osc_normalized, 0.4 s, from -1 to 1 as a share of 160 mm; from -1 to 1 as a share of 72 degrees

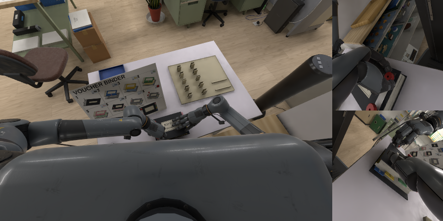R 323 -156 726, -2 24 -97, -25 94 24, 28, tips 58 103 74, 33 143 97, 6 153 102, -22 144 97. L 248 37 784, -1 0 -100, 37 93 0, 20, tips 17 -32 124, 26 -70 124, 6 -67 124, -13 -41 67. Base. Head -4 68. Camera 105 -3 1501, 38 -3 -93, -7 -100 0

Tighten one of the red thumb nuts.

[0.000, 0.000, 0.000, 0.000, 0.000, 0.000, 0.72, 0.000, 0.000, 0.000, 0.000, 0.000, 0.000, 0.000, 0.000, 0.000, 0.000, 0.000, 0.000, 0.001, -0.002, 0.001, -0.001, 0.001, -0.232, 0.97, 0.008, -0.079, -0.027, -0.005, 0.041, -0.006, 0.000, 0.047, -0.015, 0.000, 0.000, -0.016, 0.000, 0.000, 0.000, 0.000, 0.000]
